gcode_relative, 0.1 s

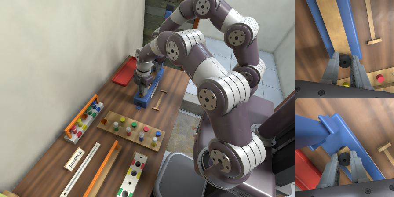R 492 -291 105, 2 -9 -100, -93 35 -5, 25. L 471 -83 102, -1 -1 -100, -93 36 0, 26. Base. Camera 208 466 730, 26 -61 -75, -88 -46 8

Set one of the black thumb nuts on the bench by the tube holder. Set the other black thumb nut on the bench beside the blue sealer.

T1 G91 G1 X0.0 Y0.0 Z0.0 A0.0 B0.0 C0.0 S0.3
T2 G91 G1 X0.0 Y0.0 Z0.0 A0.0 B0.0 C0.0 S0.0
